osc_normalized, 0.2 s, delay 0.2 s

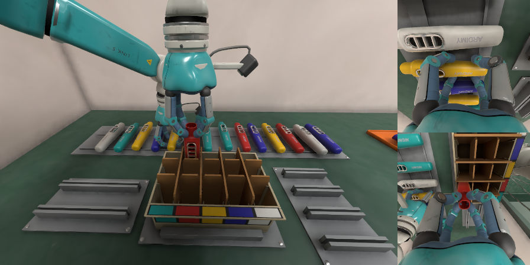R 392 14 162, -1 -1 -100, -69 72 0, 16, tips 0 -14 123, 16 0 123, 0 15 123, -14 0 123. L 542 85 22, 1 0 -100, -72 -69 -1, 43, tips 0 27 123, 29 0 124, 0 -29 123, -30 0 123. Base. Head 0 34. Camera 166 0 304, 83 0 -56, 0 -100 0

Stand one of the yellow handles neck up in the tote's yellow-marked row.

[0.000, 0.000, 0.000, 0.000, 0.000, 0.000, 0.98, 0.000, 0.014, -0.005, -0.020, 0.000, -0.010, 0.000, -0.019, -0.014, 0.025, 0.000, -0.013, 0.000, 0.000, 0.000, 0.000, 0.000, 0.000, 0.56, 0.000, -0.023, -0.014, -0.072, 0.000, -0.023, 0.000, 0.077, -0.027, 0.039, 0.000, -0.021, 0.000, 0.000, 0.000, 0.000, 0.000]
